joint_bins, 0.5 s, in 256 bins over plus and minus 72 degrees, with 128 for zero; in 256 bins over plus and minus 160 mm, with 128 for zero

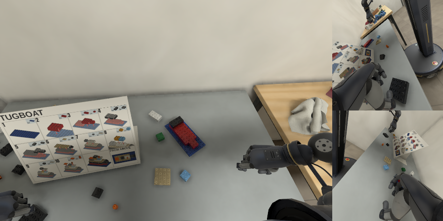R joints 37 104 -83 132 116 -28 -77, 245 -320 113, 1 -1 -100, 27 96 0, 22, tips 17 21 106, 17 72 107, 6 43 74, -10 40 66, -21 39 59. L joints 96 112 -132 109 119 -58 -104, 220 441 69, 0 -1 -100, -17 99 0, 23, tips 16 -21 106, 17 -73 107, 6 -43 74, -10 -40 66, -22 -39 59. Torso joints 723. Base. Camera 124 -10 667, 60 -8 -79, -13 -99 0

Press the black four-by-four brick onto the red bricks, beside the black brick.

128 128 128 128 128 128 128 60 128 128 128 128 128 128 128 128 128 128 128 128 128 128 128 117 115 121 119 144 144 112 59 128 128 128 128 128 128 128 128 128 128 128 128 128 128 128 127 128 128 128
